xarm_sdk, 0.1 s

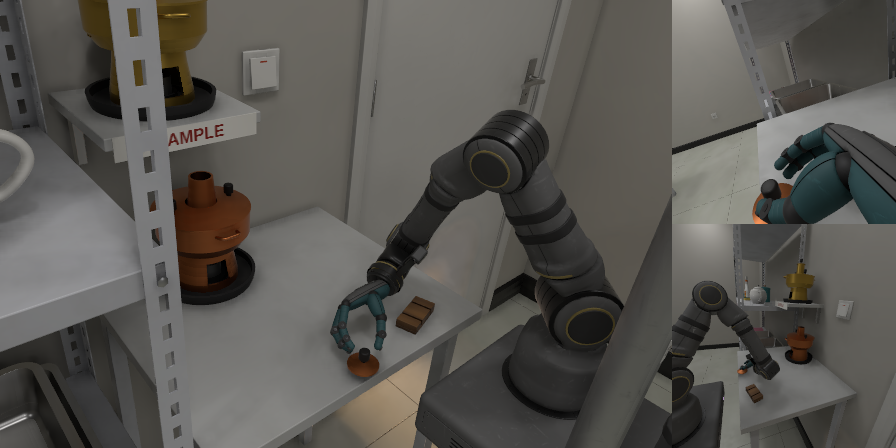R 274 216 845, -73 48 -49, 54 84 0, 32, tips 12 17 104, 17 61 105, 4 62 105. Base. Camera -160 712 1427, 63 -60 -49, -66 -75 7
arm.set_servo_cartesian([274.1, 215.9, 844.9, -179.9, -60.9, 146.9])
arm.set_gripper_position(336)
arm.move_thumb(12.3, 16.9, 104.3)
arm.move_index(17.5, 61.0, 104.8)
arm.move_middle(3.5, 61.8, 104.9)
base.move(0.0, 0.0, 0.0)

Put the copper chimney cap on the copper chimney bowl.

arm.set_servo_cartesian([267.8, 219.6, 834.5, -179.8, -60.8, 146.8])
arm.set_gripper_position(339)
arm.move_thumb(12.5, 16.7, 104.3)
arm.move_index(17.4, 61.3, 104.6)
base.move(0.1, -0.1, 0.0)
